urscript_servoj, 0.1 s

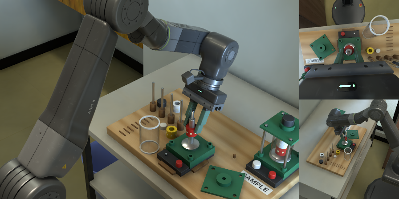R joints -6 46 71 2 85 5, 552 -7 136, -38 0 -93, -1 100 0, 31. Torso joints 457. Base. Camera -182 -663 946, 53 60 -59, 75 -66 0
servoj([-0.1002, 0.7983, 1.2389, 0.0388, 1.4891, 0.0826])
rq_move(184)
set_torso([0.457])
set_base([0.000, 0.000, 0.0000])

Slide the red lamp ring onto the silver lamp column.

servoj([-0.1016, 0.8360, 1.2595, 0.0393, 1.4289, 0.0814])
rq_move(207)
set_base([0.000, 0.000, 0.0001])
